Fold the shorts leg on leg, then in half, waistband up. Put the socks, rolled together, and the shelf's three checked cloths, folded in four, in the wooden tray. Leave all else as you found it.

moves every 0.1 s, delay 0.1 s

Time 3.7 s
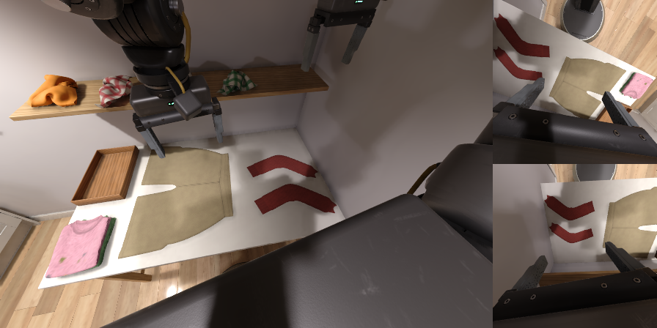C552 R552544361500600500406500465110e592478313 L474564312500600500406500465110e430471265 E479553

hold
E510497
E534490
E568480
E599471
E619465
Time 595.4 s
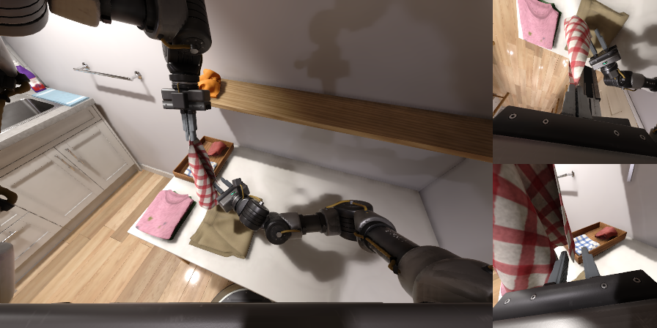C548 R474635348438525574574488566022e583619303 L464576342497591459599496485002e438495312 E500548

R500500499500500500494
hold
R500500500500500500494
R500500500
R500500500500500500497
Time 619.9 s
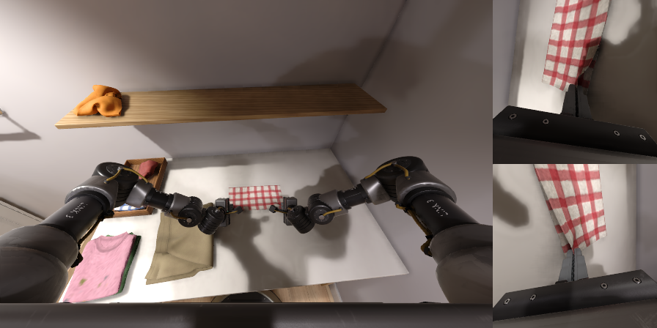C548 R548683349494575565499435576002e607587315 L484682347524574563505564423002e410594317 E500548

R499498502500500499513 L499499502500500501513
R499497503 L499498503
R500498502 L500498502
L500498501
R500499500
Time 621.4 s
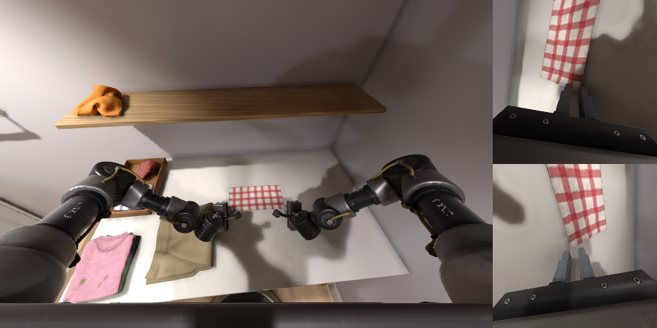C548 R550680342495575565498434576015e609585315 L483680340524574563504564423015e408593317 E500548

R501497498498501501500 L501496500499497498500
R501492496496502502503 L502492500497494497505
R501487495495503503500 L502489501495492496500
R501485495493503503500 L503487502493490495508
R502484496492504503500 L504486502493489494500
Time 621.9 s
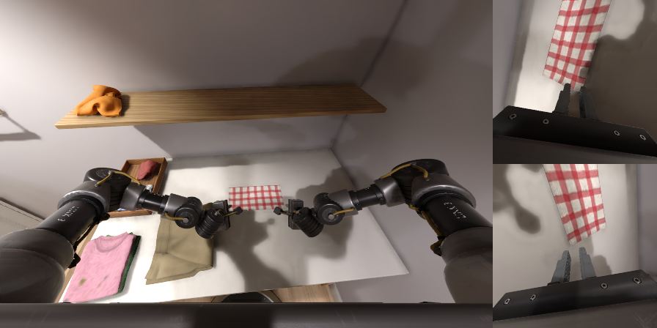C548 R551675340494580560504441580018e615586311 L484675340521577560517558420023e404598313 E500548

R502484496492504503500 L503488504493489494503
R502484496493505503500 L504490504493489494500
R502485496493506503503 L505492504494488495503
R502486496494508504500 L506494505495488496500
R503486496494510504504 L507495506494488496500
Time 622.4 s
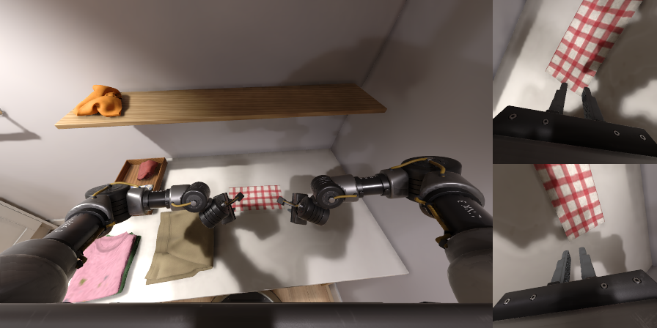C548 R552666338494587550516452586021e616581313 L487670343517582555540545420029e409607309 E500548

R503486497494510504500 L508495506494488495500
R502486497494510504500 L510495506495488495505
R501486497495510505500 L511496507495488496500
R501486497495510505500 L512496507494487496500e526498509
R502487497494510504500 L513496507494487495500e524490513
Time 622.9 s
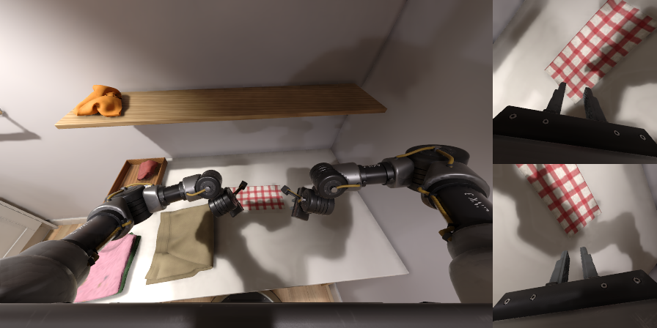C548 R553659336495591542537463585022e615574316 L492667346513586549561532428034e421609311 E500548

R502487497494510504503 L513496508495488495505e520486514
R501486497495510505500e501481504 L512497509495488496500e519484514
R501487496495510505504e501477504 L512498508495488496503e519484513
R502486496494510504500 L512498507494488495500e517485511
R502486496494510504500 L512499507494487495500e516485510
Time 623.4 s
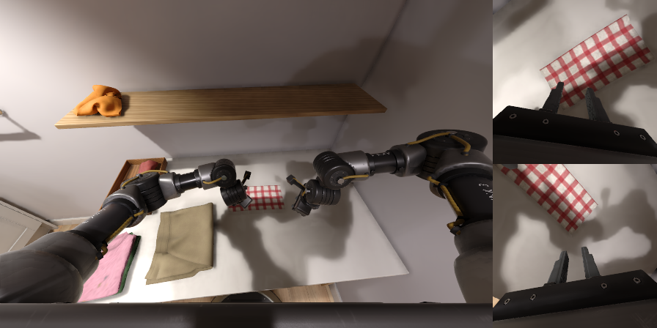C548 R554651334494594533555475580026e615564318 L499666350510590543579519441042e431601318 E500548

R501486496495511504500 L511499507495487496500e517485510
R501486496496513504500e499482502 L510500507496487497504e518485509
R502485496497513504500e497475504 L510501507496487497500e518485508
R501485496497513503503e496473504 L510501507496487498500e520486507
R501486495496513503500e497479502 L510501506496488498500e520488505
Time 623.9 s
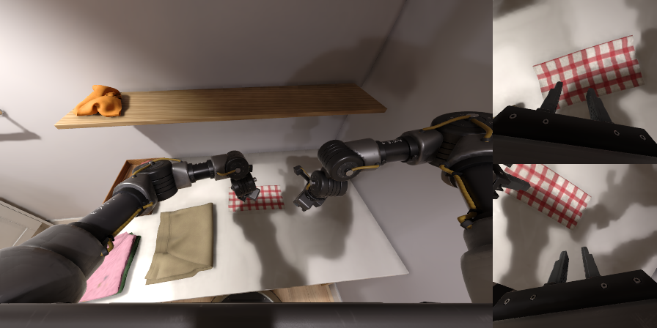C548 R555644333494596529572484568026e615556318 L504666354506592538591511460046e439595321 E500548

R501485494496513503500 L510502506496488498504e519488504
R502485494497513503500 L510503506496487498500e520487504
R501485494497514503500 L510503506496487497500e520488503
R501486494497514503500e498481500 L510503506496487497500
R501486494497513503500e498476499 L510504506496487498504
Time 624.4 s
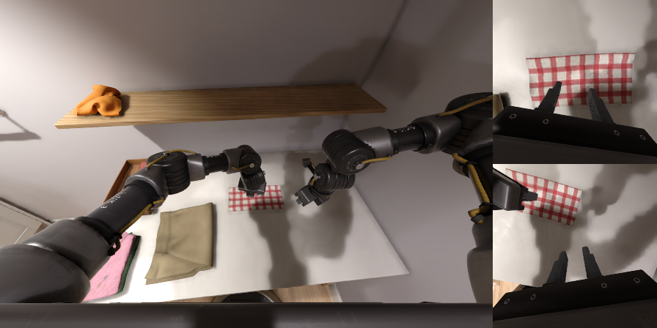C548 R555636330495597524588493548029e614547319 L510668358502595532598504482050e449588324 E500548

R501485494496513503500e501479497 L510505506496487498500
R501486494496513503500e504485496 L509505505496488498500
R501488495497511503500 L508504504497490498500
R501492496498507502500 L506503503498493498500
L503502502
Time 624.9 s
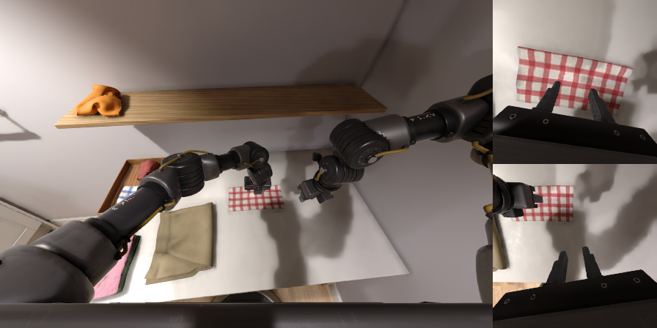C548 R556629327494598520596500527029e615537317 L514670360499597525600500503054e460588322 E500548

R499499500500501500500 L500501500500499500500
L499500500
R500500500
L500500500
L500503500
